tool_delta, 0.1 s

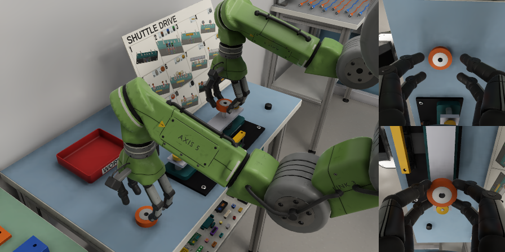R 111 549 853, 0 100 -1, -82 0 57, 32, tips 19 -23 146, 18 25 146, -18 23 146, -18 -23 146. L -86 597 531, 0 100 1, -82 0 58, 56, tips 19 36 147, 18 -36 147, -18 -35 147, -18 35 146. Base. Camera 1530, 1 59 80, 100 -2 0

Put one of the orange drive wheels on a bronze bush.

R500500508500500500485t500513496i500480494m500482494r500520493 L500500500500500500499t500500500i500500500m500500500r500500500 B500500500
